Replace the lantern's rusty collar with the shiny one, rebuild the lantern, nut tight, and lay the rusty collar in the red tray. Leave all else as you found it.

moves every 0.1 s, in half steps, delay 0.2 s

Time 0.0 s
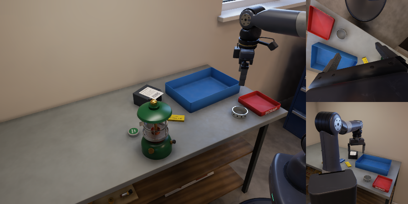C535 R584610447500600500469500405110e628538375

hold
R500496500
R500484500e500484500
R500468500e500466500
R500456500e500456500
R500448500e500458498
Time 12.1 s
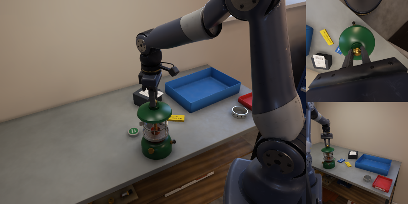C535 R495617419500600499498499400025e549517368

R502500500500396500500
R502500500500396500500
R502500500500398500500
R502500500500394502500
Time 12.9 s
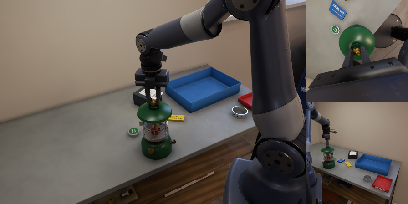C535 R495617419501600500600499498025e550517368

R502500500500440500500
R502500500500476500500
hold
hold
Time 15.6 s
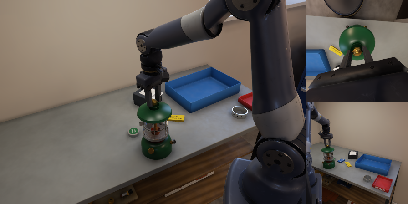C535 R495616419500600500417500444035e550517368

R500500500500608500500
R502500500500610502500
R502500500500608502500
R502498500500608500500
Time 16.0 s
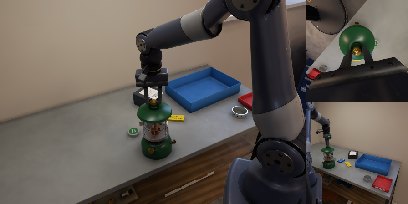C535 R495617419500600500402500522035e550517368

R502498500500608500500
R500498500500610500500
R500498500500608500500
R502500500500608500500
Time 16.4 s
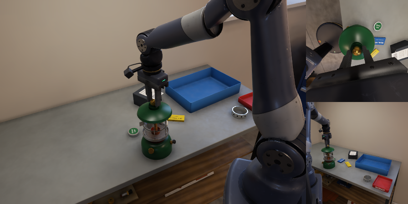C535 R495616419500600500449499586035e550516367

R502500500500608500500
R502498500500602500484
R500498500500568500500
R500500500500518500500
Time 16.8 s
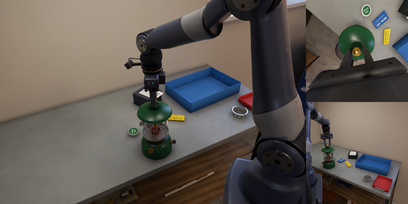C535 R495616419500600501527499596035e550517368

R502500500500460502500
R500500500500414502500
R500500500500396500500
R500500500500392500500
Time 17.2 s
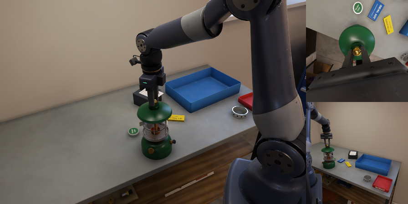C535 R495616419500600500514500599025e550516367

R502500500500392500500
R502500500500392500500
R502500500500390500500
R502500500500388500500
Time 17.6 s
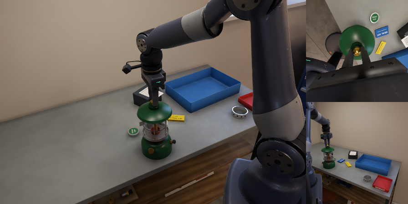C535 R495616419500600500447500585025e550516367

R502500500500390500500
R502500500500390500500
R502500500500390500500
R502500500500392500500
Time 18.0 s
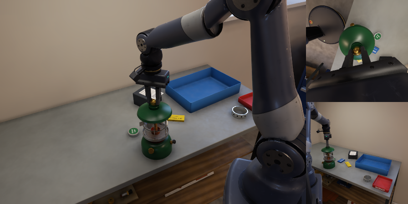C535 R495616419500600500402500518025e550517368

R502500500500392500500
R502500500500392500500
R502500500500390500500
R502500500500390500500
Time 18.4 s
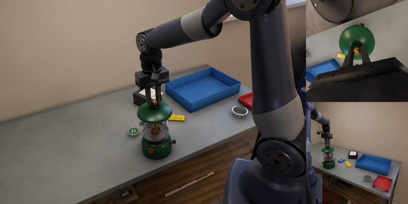C535 R495616419500600499420500441025e550517368

R502500500500392500500
R502500500500392500500
R502500500500390500500
R502498500500392500500
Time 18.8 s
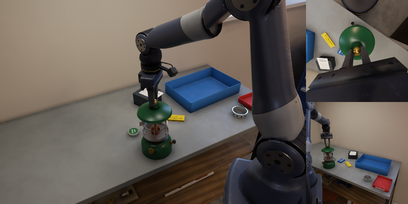C535 R495616419501600500489500401025e550517368

R502498500500392500500
R502498500500390500500
R502498502500390500500
R502498502500390500500
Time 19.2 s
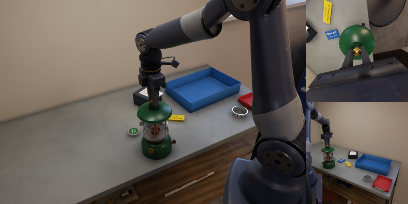C535 R495616419501600500572500431025e550517367

R502498502500390500500
R502498502500392500500
R502498502500390500500
R502498502500398500500
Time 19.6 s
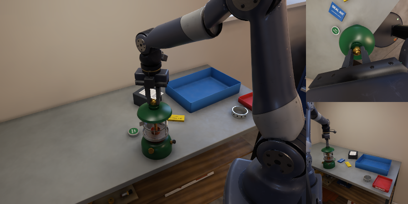C535 R495616419501600500600500495025e550517367

R502498502500434500500
hold
hold
hold
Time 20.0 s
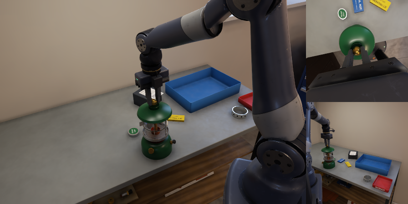C535 R495616419500600500585500552025e550517367

R502500502500504500510
R502500502500512500509
R502500502500548500500
R500498500500588500500
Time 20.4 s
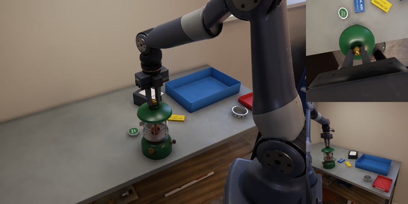C535 R495616419500600500587500549034e550517368

R500498498500606500500
R500498498500608500500
R502500500500608500500
R502500500500610500500
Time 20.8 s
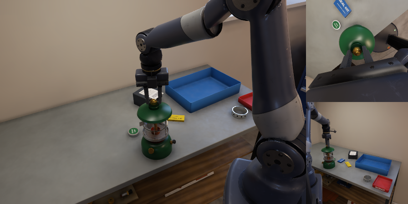C535 R495616419500600500595500470034e550517368

R502500500500608500500
R500498500500610500500
R500498500500608500500
R502500500500608500500
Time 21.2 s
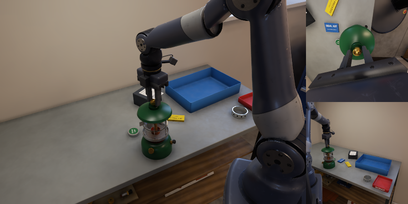C535 R495616419500600500552500415034e550517368

R502500498500608500500
R502498498500610500500
R500498500500606500500
R500500500498610500500
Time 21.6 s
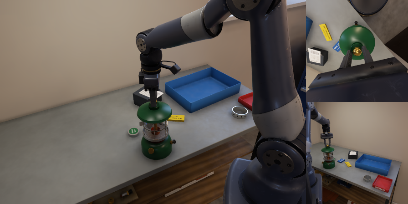C535 R495616419500600500464500407034e550517367

R500500500498608500500
R502500500500608500500
R502500500500608500500
R502498500500606500500
